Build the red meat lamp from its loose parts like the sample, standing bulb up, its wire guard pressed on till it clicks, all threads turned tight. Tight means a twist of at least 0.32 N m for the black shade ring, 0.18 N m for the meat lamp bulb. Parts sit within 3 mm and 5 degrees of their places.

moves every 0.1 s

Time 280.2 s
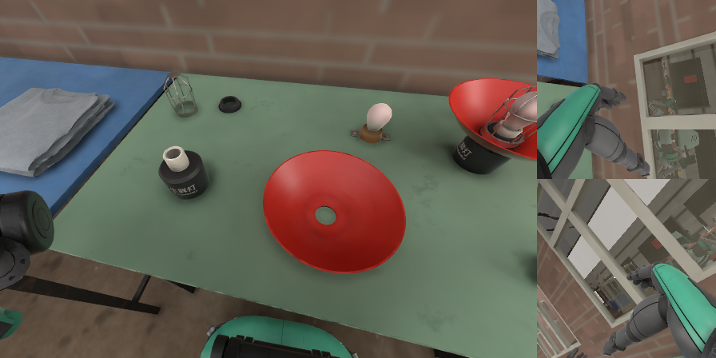C553 R524471313412492546545459579096t515488623i521606624m504606625r487607622l472604602e596561268 L436489348557486581570456443096t515512623i521394624m504394625r487393622l472396602e404566283 E509540

hold
R500495498e492501502 L500495499e509500504
R499487497501500500500e480499504 L500487497501500500500e525496509
R499479496e473493502 L499479497e535490510
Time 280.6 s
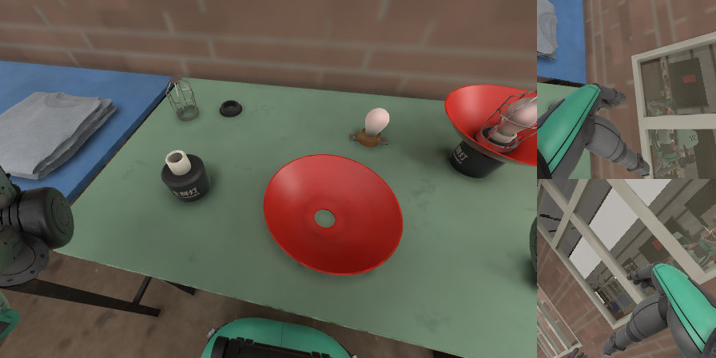C552 R524471314412491546545458579096t515488623i521606624m504606625r487607622l472604602e592564271 L436489349557485581570457443096t515512623i521394624m504394625r487393622l472396602e410569286 E509540

R500476497e473489500 L500476498e538484509
R500478500e475489497 L501478500e539483506
R500485503e477493493 L501485502499500500500e539486501
R500494504499500500500e479499494 L501495504e538493501
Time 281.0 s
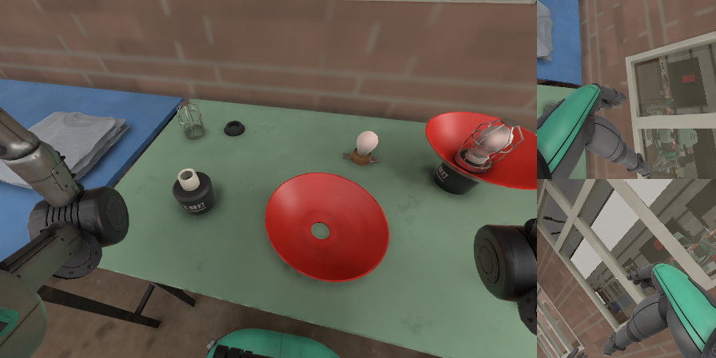C549 R525474319412491546545458579096t515488623i521606624m504606625r487607622l472604602e582571275 L437492354558485581570457443096t515512623i521394624m504394625r487393622l472396602e427573295 E509540

R500500503e485504498 L501501503e527499502
L501503502e511501503
Le502499503
hold
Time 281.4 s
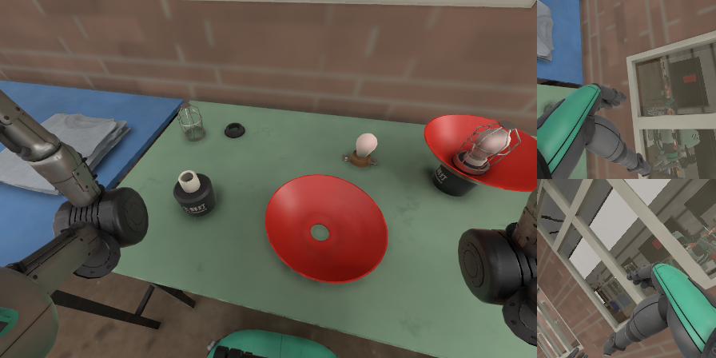C549 R525474320412492546545459579096t515488623i521606624m504606625r487607622l472604602e578572275 L437493355557486581570457443096t515512623i521394624m504394625r487393622l472396602e434573295 E509540

hold
L500498499500500500500 B498502501
B493506504
B487512508
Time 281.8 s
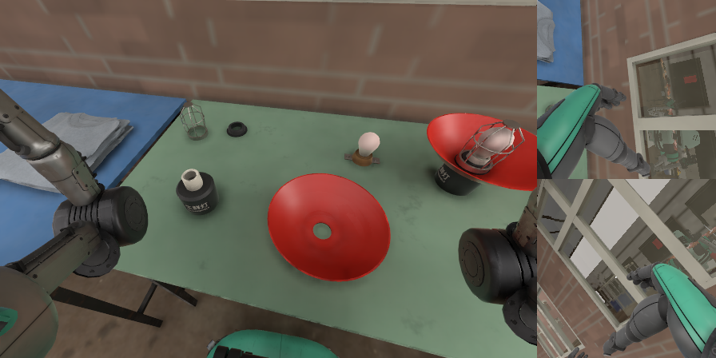C549 R525475320412491546545459579096t515488623i521606624m504606625r487607622l472604602e578572275 L437493355557487581570457443096t515512623i521394624m504394625r487393622l472396602e434573295 E509540

B481519512
R496498497 B475524516
B470528519
B466532521
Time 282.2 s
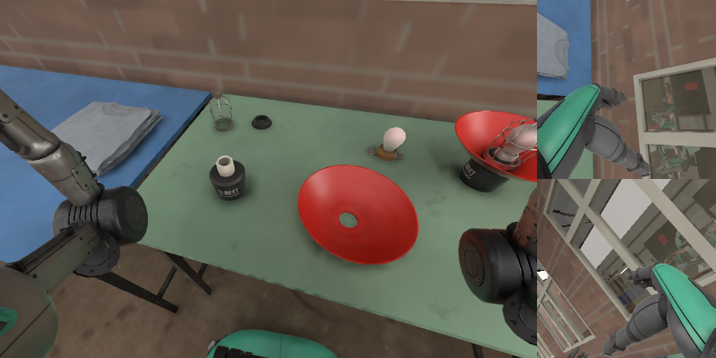C549 R525474320412492546545459579096t515488623i521606624m504606625r487607622l472604602e578572275 L437493355557486581570457443096t515512623i521394624m504394625r487393622l472396602e434573295 E509540

L500499498 B464534522
B462535523
B462535524
B463534523
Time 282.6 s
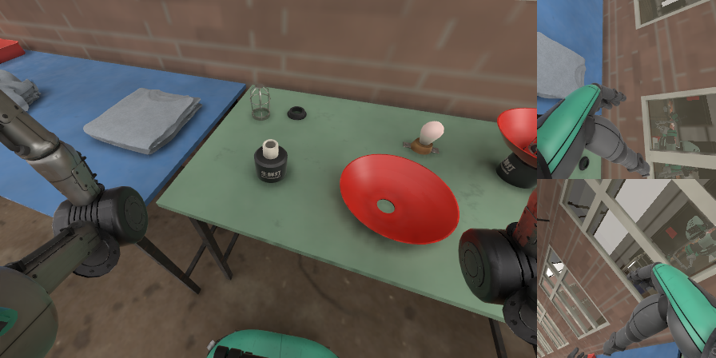C549 R525474320412492546545459579096t515488623i521606624m504606625r487607622l472604602e581572276 L437492355557486581570457443096t515512623i521394624m504394625r487393622l472396602e437573298 E509540

B466532521
B470529519
B475524516
B480519512
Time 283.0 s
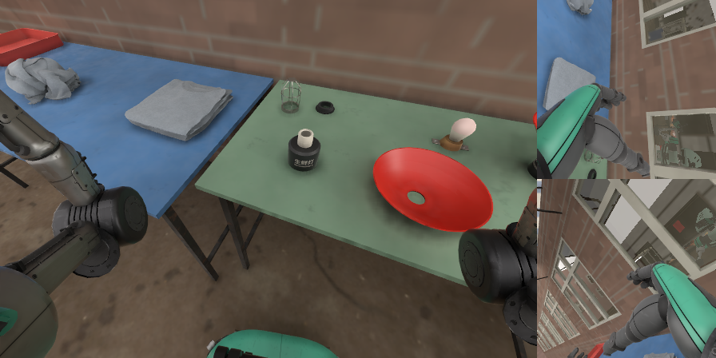C549 R525474320412492546545459579096t515488623i521606624m504606625r487607622l472604602e579572275 L437493355557486581570457443096t515512623i521394624m504394625r487393622l472396602e435573296 E509540

B486513509
B493507505
hold
hold
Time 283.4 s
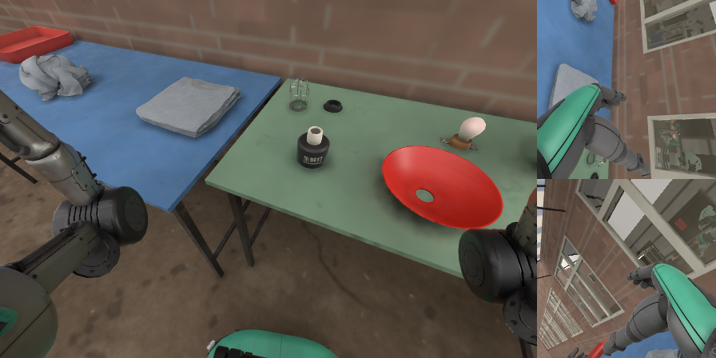C549 R525474320412492546545459579096t515488623i521606624m504606625r487607622l472604602e579572275 L437492355557486581570457443096t515512623i521394624m504394625r487393622l472396602e435573296 E509540

hold
hold
hold
hold
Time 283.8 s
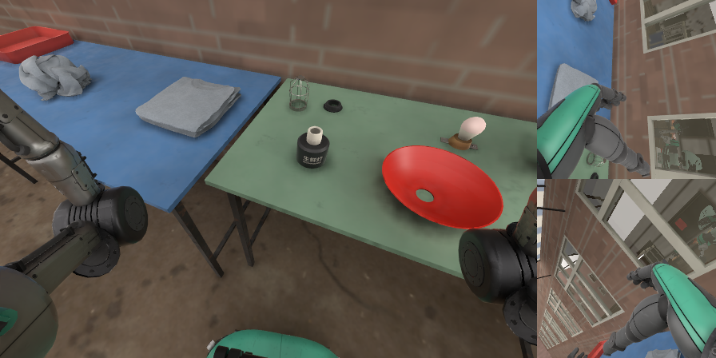C549 R525474320412491546545459579096t515488623i521606624m504606625r487607622l472604602e579572275 L437492355557486581570457443096t515512623i521394624m504394625r487393622l472396602e434573295 E509540

hold
hold
hold
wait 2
Li501500500r500511501l500502501
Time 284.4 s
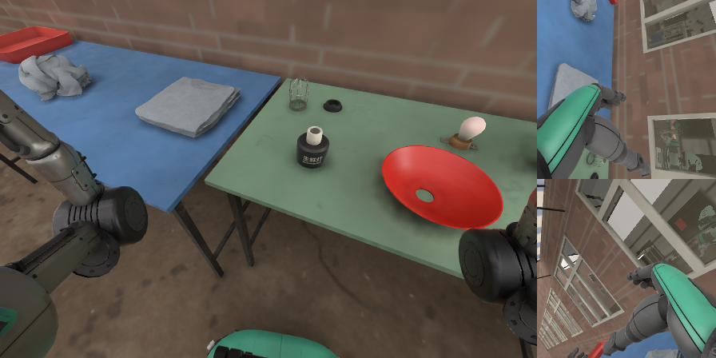C549 R525474320412491546545459579096t515488623i521606624m504606625r487607622l472604602e578572275 L437492355557486581570457443096t515512623i521394624m504394625r487393622l472396602e434573295 E509540

Li502500500m501500500r500542494l502524507
Li502500500m502500500r502563467l506554496
Lr503549448l507560468
Lr502522458l505537455
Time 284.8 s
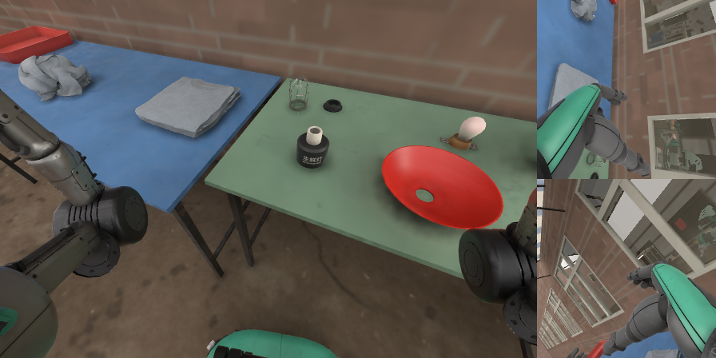C549 R525474320412491546545459579096t515488623i521606624m504606625r487607622l472604602e578572275 L437492355557486581570457443096t515512623i523394624m506394625r489457589l477452596e434573295 E509540

Lr501503481l501510466
Ll500500486
Li500502501r500499495l500499494
Lt500494501i500509501m500506500
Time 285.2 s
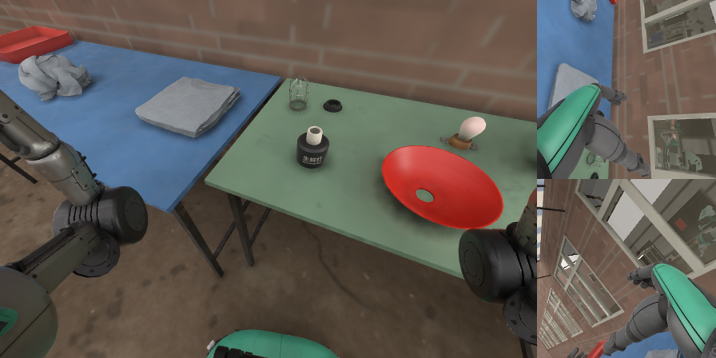C549 R525474320412491546545459579096t515488623i521606624m504606625r487607622l472604602e578572275 L437492355557486581570457443096t515512623i523396625m506394625r490460568l478461561e434573295 E509540

L499500499t500489501i500514501m500512500
Lt500488501i501512500m500512500
Lt500487500i501510500m500512500
Lt500488500i500511500m500512500
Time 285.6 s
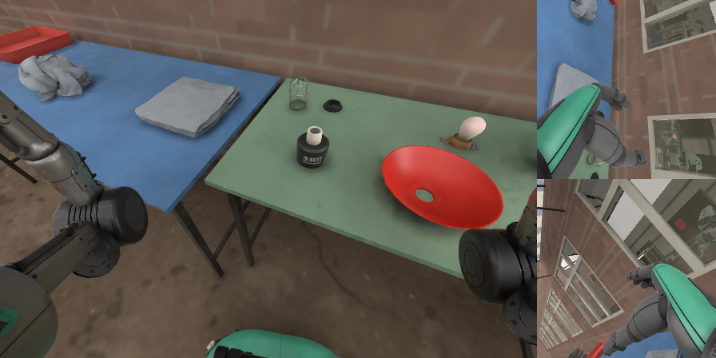C549 R525474320412491546545459579096t515488623i521606624m504606625r487607622l472604602e578572275 L437493355557486581570457443074t515498624i524411626m506408625r490460566l478461560e434573295 E509540

Lt500487500i500511500m500512500
Lt500488500i500511500m500512500
Lt500489500i500511500m500512500
Lt500490500i500506500m501507500
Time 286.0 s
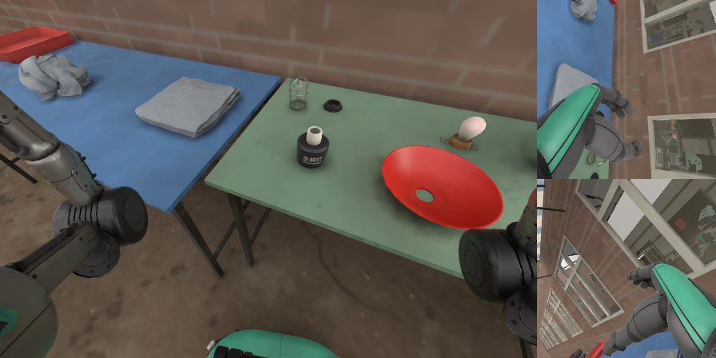C549 R525474320412491546545459579096t515488623i521606624m504606625r487607622l472604602e578572275 L437493355557486581570457443040t515482624i524427626m506425625r490460566l478461560e434573295 E509540

L502499500500500501500t500498500i500504500m501505500
L507499504501501504500t500497500m500503500
L515500509502502508500i500503500
L525502513503503512500t501490498i499506498m500505498r500500498l500500498
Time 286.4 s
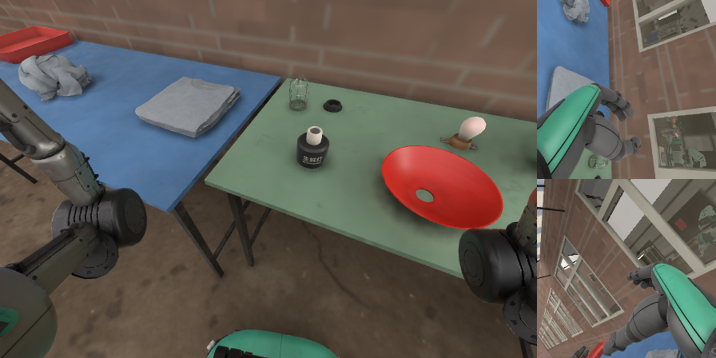C549 R525474320412491546545459579096t515488623i521606624m504606625r487607622l472604602e578572275 L442493358560489579572464441033t515477624i524430626m506429625r490460566l478461560e434573295 E509540

L535504517504504516500t500499500i500501500m500501500r500500499l501500500
L546507521506505521500t500501500i500498500r500500501e503506496
L556511522508507525500r500500501l500500501e504507495
L566518521509509528500e502508494
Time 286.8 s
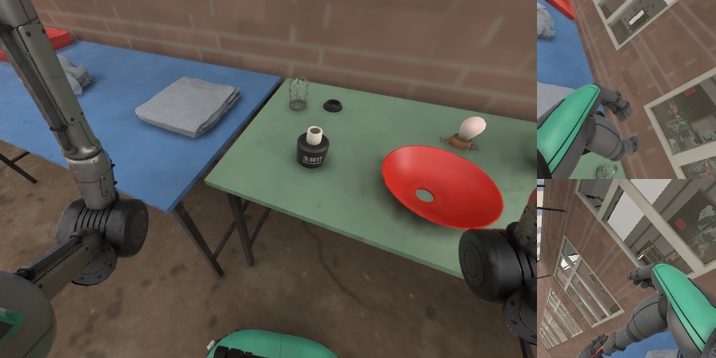C549 R525474320412491546545459579096t515488623i521606624m504606625r487607622l472604602e578572275 L464497366568504573573495432031t515476624i524430625m506430625r490460566l479461560e434576293 E509540

L574527518510510531500e501509492
L582537513511512533500e501510491
L588547505513515534500e501511490
L591557496515517535500
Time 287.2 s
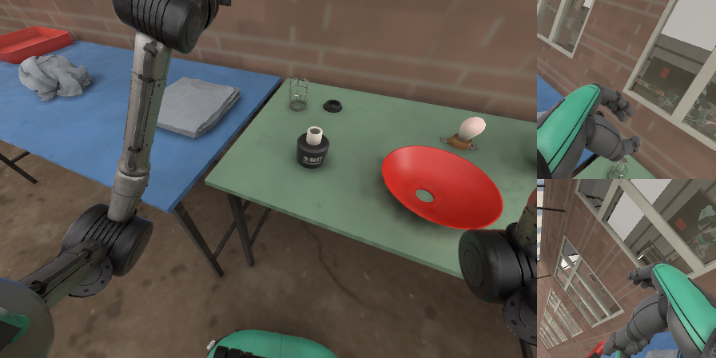C549 R525474320412491546545459579096t515488623i521606624m504606625r487607622l472604602e578572275 L496513370573525564555535424032t515477624i524430625m506430625r490460566l478461560e435580290 E509540

L591566486516518534500
L588573474517520533500
L582579463517523531500
L573581454517524528500
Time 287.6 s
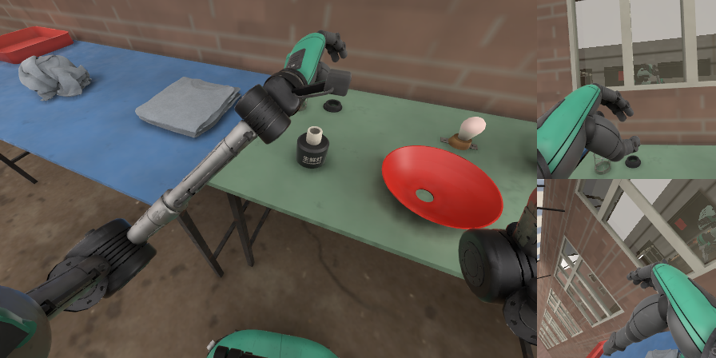C549 R525474320412491546545459579096t515488623i521606624m504606625r487607622l472604602e578572275 L538550357571549550498572431032t515477624i524430625m506430625r490460566l478461560e435585285 E509540

L563580446516524525500
L552577442515523521500
L540570442514522517500
L530560445512520514500
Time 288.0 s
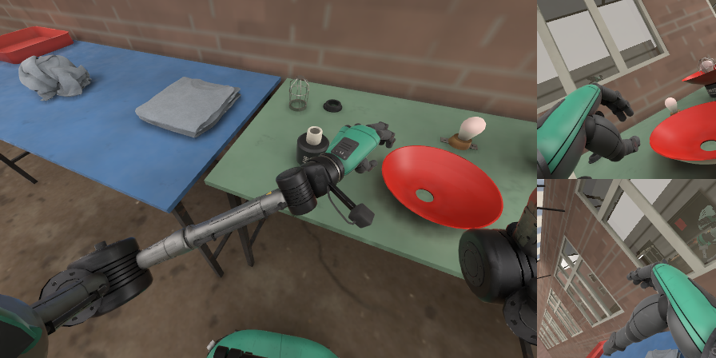C549 R525474320412491546545459579096t515488623i521606624m504606625r487607622l472604602e578572275 L559582331570560539456579456032t515477624i524430625m506430625r490460566l478461560e435589279 E509540

L521549451509518511500
L514538461506514508500
L508525473504509505500
L504513486502505502500
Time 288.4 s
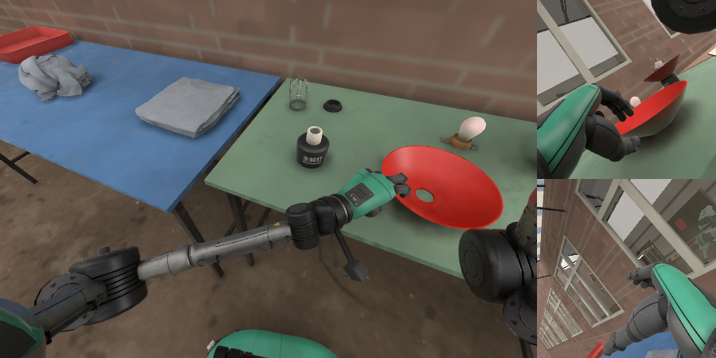C549 R525474320412491546545459579096t515488623i521606624m504606625r487607622l472604602e578572275 L564597316569564533442577472032t515477624i524430625m506430625r490460566l478461560e434591277 E509540

hold
hold
hold
hold
L503501501
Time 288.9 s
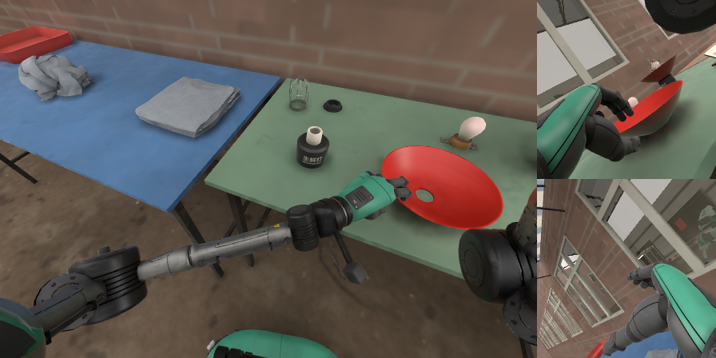C549 R525474320412491546545459579096t515488623i521606624m504606625r487607622l472604602e578572275 L564597316570564532442577473032t515477624i524430625m506430625r490460566l478461560e434591277 E509540

L508503502
L512506504
L515508505500500501500
L515511506
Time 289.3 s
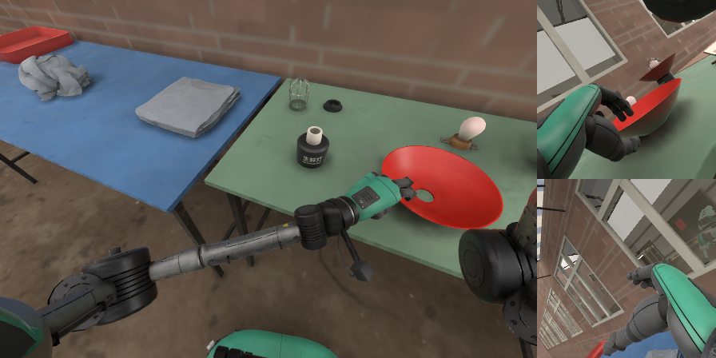C549 R525474320412491546545459579096t515488623i521606624m504606625r487607622l472604602e578572275 L569600318569565532441576473032t515477624i524430625m506430625r490460566l478461560e439591277 E509540

L513511505
L509508504
L506505502
hold
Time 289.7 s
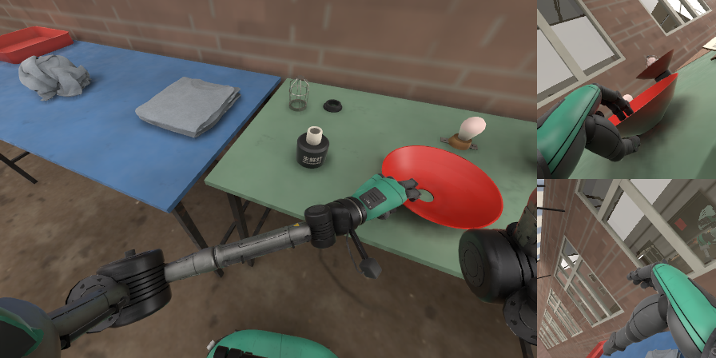C549 R525474320412491546545459579096t515488623i521606624m504606625r487607622l472604602e578572275 L574604319569565532441576473032t515477624i524430625m506430625r490460566l478461560e444592276 E509540

hold
L500499500
hold
Lt500498500i500502500m500503500
Lt500495500i500504500m500505500
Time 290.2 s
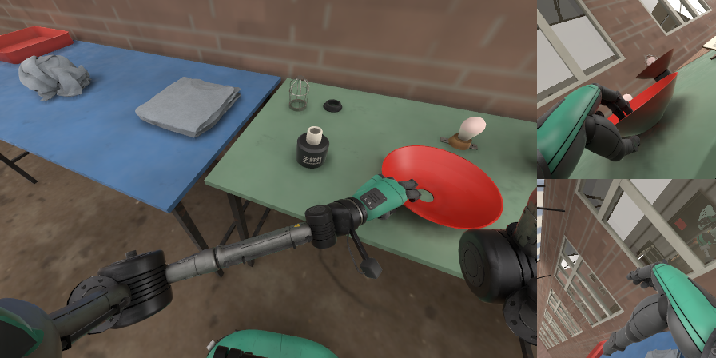C549 R525474320412491546545459579096t515488623i521606624m504606625r487607622l472604602e578572275 L574604319569565532441576473029t515476624i524431625m506432625r490460566l478461560e445592276 E509540

Li500504500m500505500
Lt500496500i500504500m500505500
Lt500497500i500504500m500505500
Lt500497500i500504500m500505500
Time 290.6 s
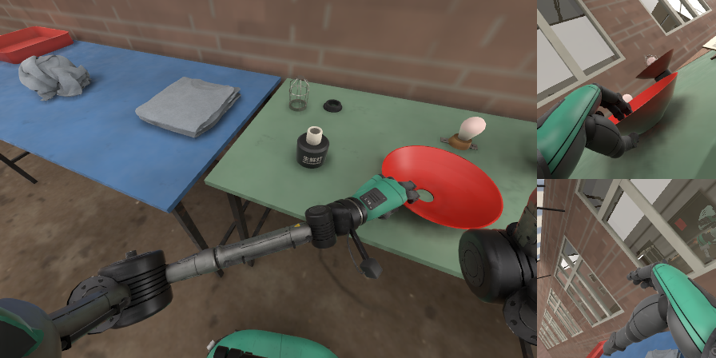C549 R525474320412491546545459579096t515488623i521606624m504606625r487607622l472604602e578572275 L574604319569565532441576473018t515471624i524436625m506438625r490460566l478461560e445592276 E509540

Lt500497500i500504500m500505500
Lt500497500i500504500m500505500
Lt500496500i500505500m500505500
Li500505500m500506500
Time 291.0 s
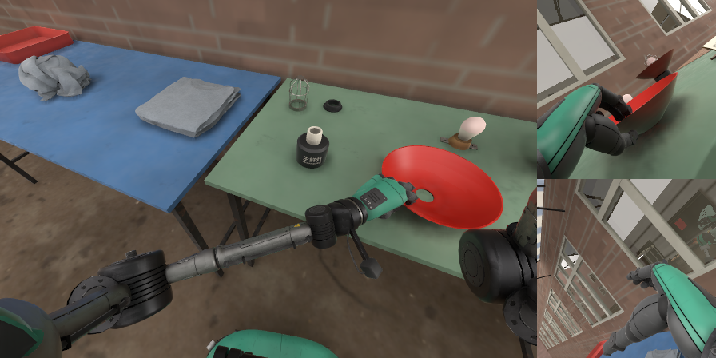C549 R525474320412491546545459579096t515488623i521606624m504606625r487607622l472604602e578572275 L574604319569565532441576473009t516467624i524442625m506444626r490460566l478461560e445592276 E509540

L500500500t499496500i500505500m500500499
Lt499496500i500505500
Lt500496500i500505500
Lt500496500i500501500
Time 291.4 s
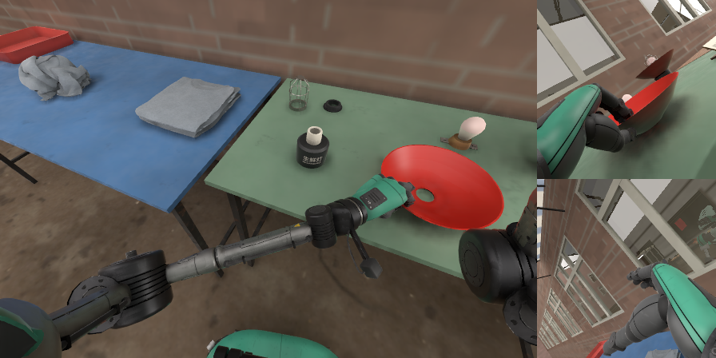C549 R525474320412491546545459579096t515488623i521606624m504606625r487607622l472604602e578572275 L574604319569565532441576473003t515462624i524446626m506443625r490460566l478461560e445592276 E509540

Lt500496500i500499499
Lt500496500
Lt501493497i499506498m500503499
Lt503480490i497514495m499510495r500500497l501500498
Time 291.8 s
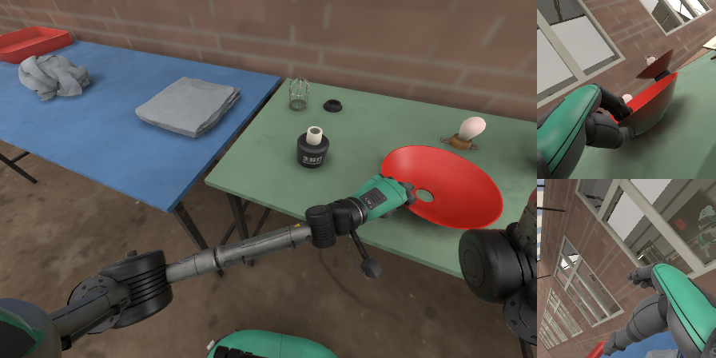C549 R525474320412491546545459579096t515488623i521606624m504606625r487607622l472604602e578572275 L574604320569565532441576473000t515458624i524445625m506444625r490460566l478461560e445592276 E509540

L500499500t503474486i496518493m499513493
L500496500t504471484i495518492m499513493r500500497l501499497
L500492500t504469483i494519492m499513493r500500497
L500485500t505464479i491519491m499515492r500500497l501500497
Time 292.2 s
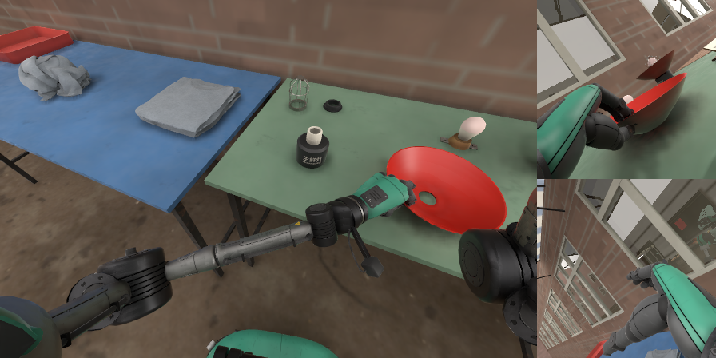C549 R525474320412491546545459579096t515488623i521606624m504606625r487607622l472604602e578572275 L574602320569565532441576473000t515458623i525448625m506445624r490460563l479460557e444592277 E509540

L500480500t506462477i493520490m499517490r500500497l500500498
L500476500t508461475i495522488m500518489r500500497l500500498
L500475500m500519489r500499497l500500498
L500471500501501498500i494523487m498520488l500499498e498488515
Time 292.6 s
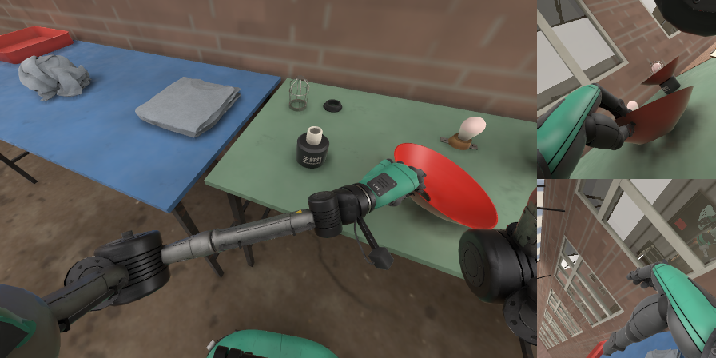C549 R525474320412491546545459579096t515488623i521606624m504606625r487607622l472604602e578572275 L574591320569565532441576473000t514456623i523448625m507445625r490459559l479460553e443588283 E509540

L500466500502501496500t508461474i494524487r500499498l500499498e498491511
L500461500503500493500m497521486e500496505
L499457499504500491500
L499453499505500490500r499499499l500499499
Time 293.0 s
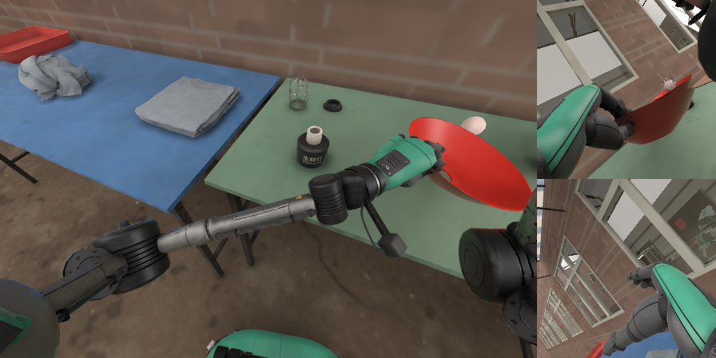C549 R525474320412491546545459579096t515488623i521606624m504606625r487607622l472604602e578572275 L574574320576556535449583477000t514456623i524448625m507445625r490459557l478459552e443585286 E509540

L499453499505500489500
L500455499505500489500
L500458500504500490500
L499468500503500492500
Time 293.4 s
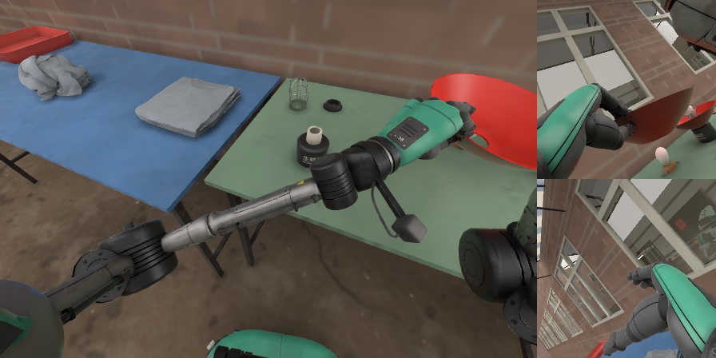C549 R525474320412491546545459579096t515488623i521606624m504606625r487607622l472604602e578572275 L574554320583542538462591482000t514456623i524448625m507445625r490458556l478458551e446585286 E509540

L499479500503500494500
L500490500
L500496500
hold
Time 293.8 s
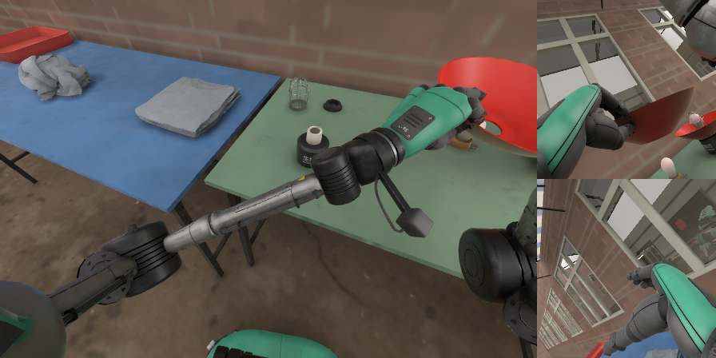C549 R525474320412491546545459579096t515488623i521606624m504606625r487607622l472604602e578572275 L574550320584538538465592484000t514456623i524448625m507445625r490458556l478458551e447585285 E509540

hold
B501499503
Lt508462475m498522486r500499499 B504495514
B507489528
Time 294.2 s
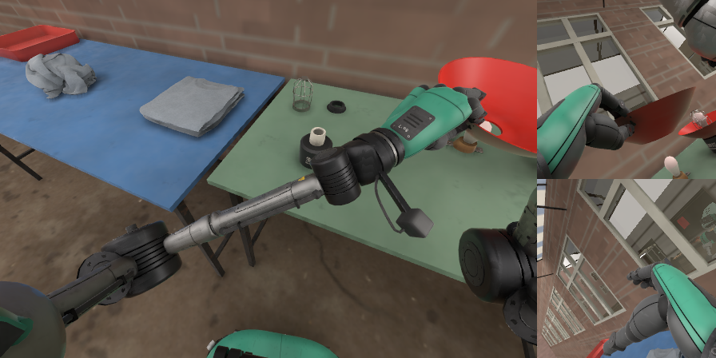C549 R525474320412492546545459579096t515488623i521606624m504606625r487607622l472604602e579572274 L574550320584538538465593484000t514456623i524448625m506445625r490458556l478458551e448586286 E509540

B511484541
B515480553
B518477562
B520475568
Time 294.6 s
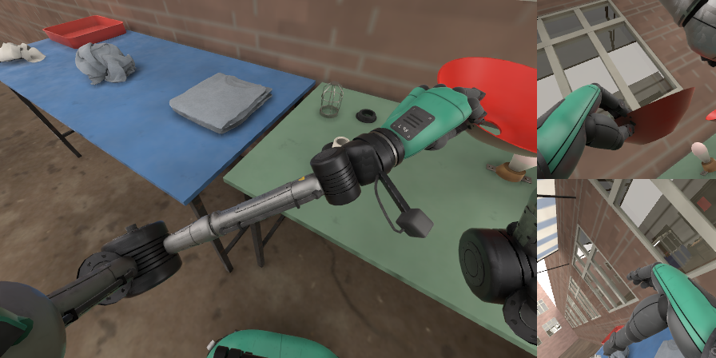C549 R525474320412491546545459579096t515488623i521606624m504606625r487607622l472604602e578572272 L574550320584538538465592484000t514456623i523448625m506445625r490457556l478458551e447586286 E509540

B521473572
B520473572
B519475568
B517477561
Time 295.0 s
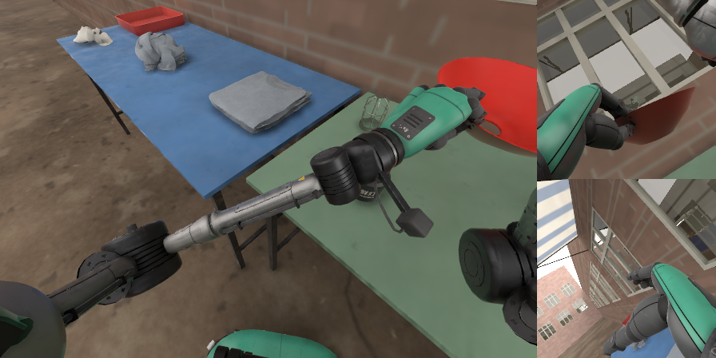C549 R525474320412491546545459579096t515488623i521606624m504606625r487607622l472604602e578572272 L574550320584538538465592484000t514456623i523448625m506445625r490457556l478458551e447586286 E509540

B515480552
B511485541
B507490527
Lt509462476m498522485 B503495512
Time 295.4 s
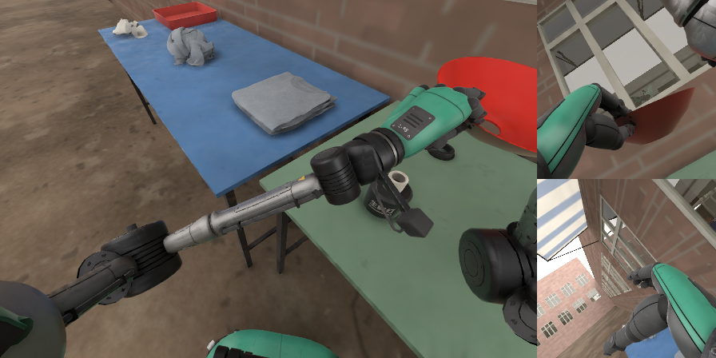C549 R525474320412491546545459579096t515488623i521606624m504606625r487607622l472604602e578572274 L574551320584538538465592484000t514456623i523448625m506445625r490457556l478458551e447585285 E509540

hold
hold
hold
hold
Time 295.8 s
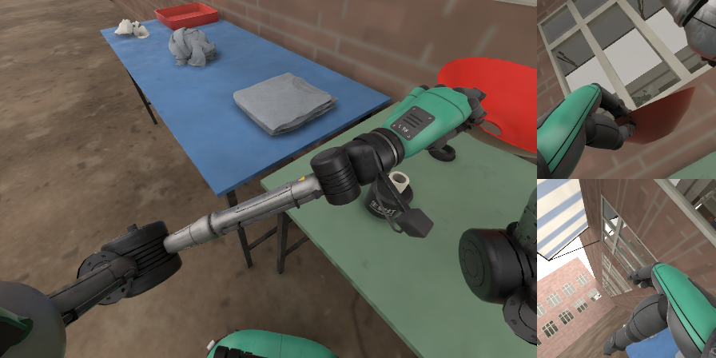C549 R525474320412491546545459579096t515488623i521606624m504606625r487607622l472604602e578572275 L574550320584538538465592484000t514456623i524448625m507445625r490457556l478458551e447586285 E509540

L496503501500501499500
L491506501499502499500
L484511501498504499500
L478516502498505499500
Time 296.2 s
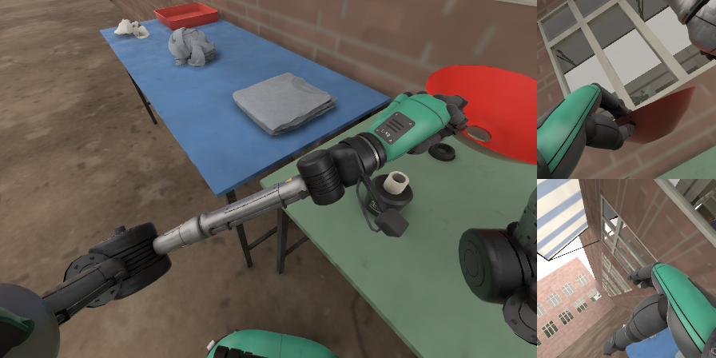C549 R525474320412491546545459579096t515488623i521606624m504606625r487607622l472604602e578572275 L570553320585538535465592484000t515456623i524448625m507445625r490457556l478458551e442586285 E509540

L471523504497507499500
L466527505497508498500
L464529505497508498500
L465528505496508498500
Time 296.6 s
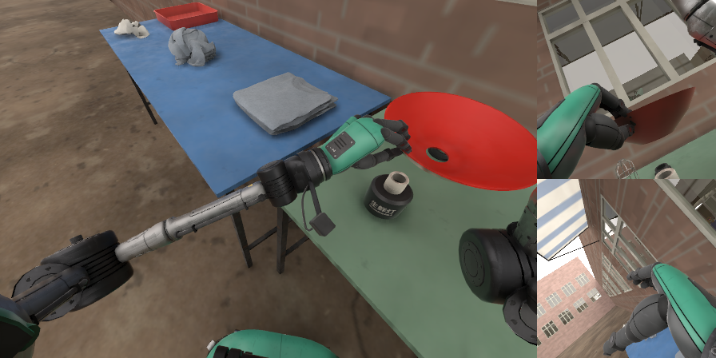C549 R525474320412492546545459579096t515488623i521606624m504606625r487607622l472604602e578572275 L554566322590538522465592483000t514456623i524448625m507445625r490457556l478458551e427586281 E509540

L469524504496508498500t509463477m498523485
L475520503497507498500
L483514503498504499500
L489508502499503500500
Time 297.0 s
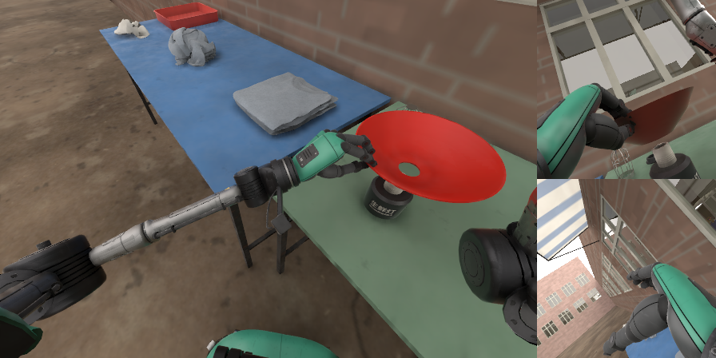C549 R525474320412492546545459579096t515488623i521606624m504606625r487607622l472604602e578572275 L545574323592537513465592482000t514457623i523448625m506445625r490457556l478458551e418584278 E509540

L495504501
hold
L500499500500500499500
hold
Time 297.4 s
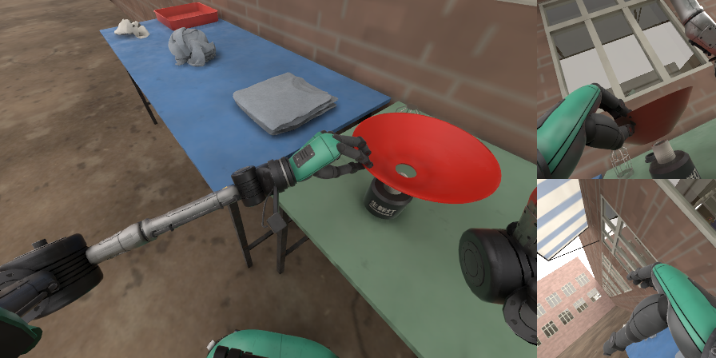C549 R525474320412491546545459579096t515488623i521606624m504606625r487607622l472604602e578572275 L544575323592538512465592482000t515457623i523448625m505445625r490457556l478458551e416583278 E509540

hold
L499500498
L497501497501500500500
L494501497i493525486m499522484
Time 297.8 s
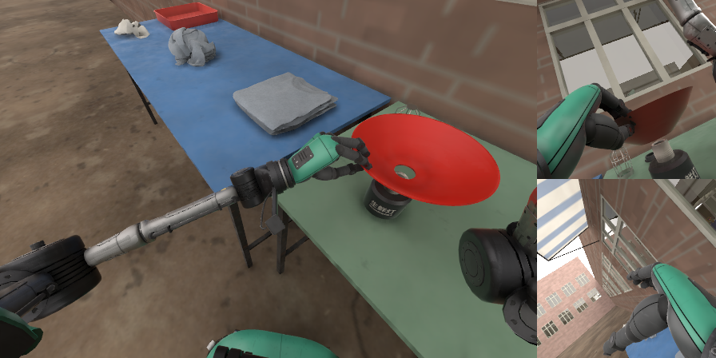C549 R525474320412491546545459579096t515488623i521606624m504606625r487607622l472604602e578572275 L543575322592538512465592483000t515457623i524448625m506445625r490457556l478458551e416584278 E509540

L493502496502500500500
L494504495
L496506496
L498508498
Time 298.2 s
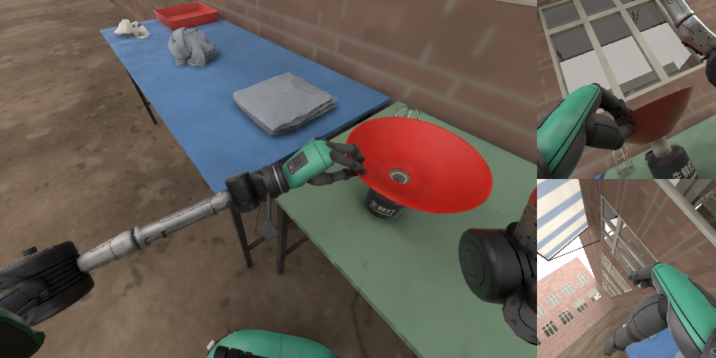C549 R525474320412491546545459579096t515488623i521606624m504606625r487607622l472604602e578572275 L541577321592538513464592484000t515457623i524448625m506445624r490457556l478458551e414584275 E509540

L500510499
L501511500501500499500
L502513500t508464478
L502513500500500500500
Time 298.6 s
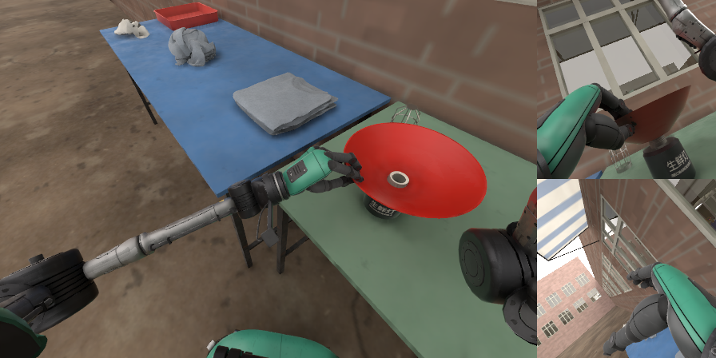C549 R525474320412491546545459579096t515488623i521606624m504606625r487607622l472604602e578572275 L541583321592537513465592485000t515457623i524448625m506445624r490457556l478458551e415586273 E509540

L502512500
L502509500
L501506500
hold
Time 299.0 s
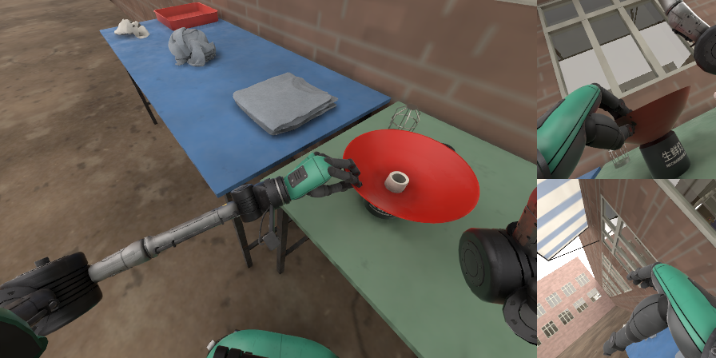C549 R525474320412491546545459579096t515488623i521606624m504606625r487607622l472604602e578572275 L542587321592538513465592485000t515457623i524448625m506445624r490457556l478458551e417588272 E509540

hold
hold
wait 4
E492497
E468490
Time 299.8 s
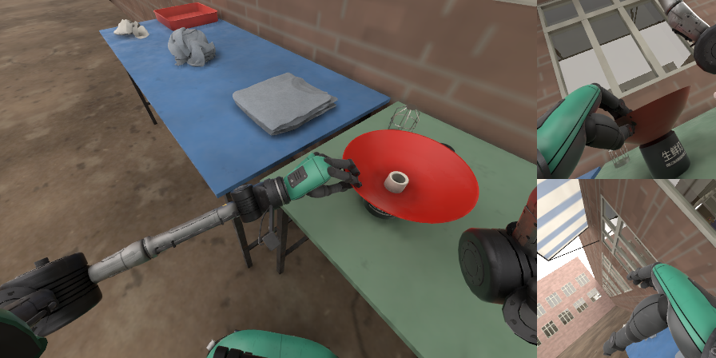C549 R524474320411491546545459579096t515488623i521606624m504606625r487607622l472604602e578572275 L541587321592538514465592484000t515457623i524448625m506445624r490457556l478458551e416588272 E509540

E435480
E404471
E385466
L500499499 E385466
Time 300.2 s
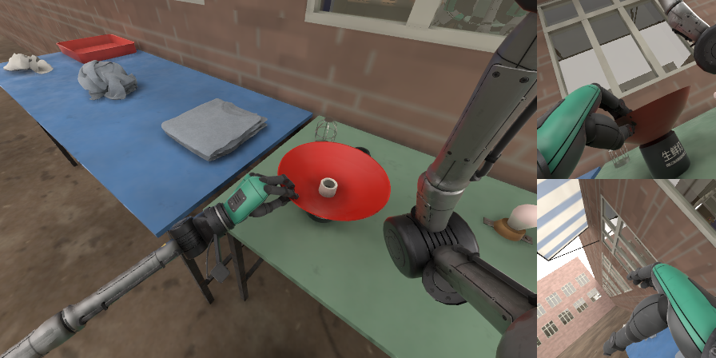C544 R499476322402491520521459589096t515488623i521606624m504606625r487607622l472604602e563573294 L515588328584538539470592475000t515457623i524448625m506445624r490457556l478458551e408589246 E492535

E403471
E436481
hold
hold
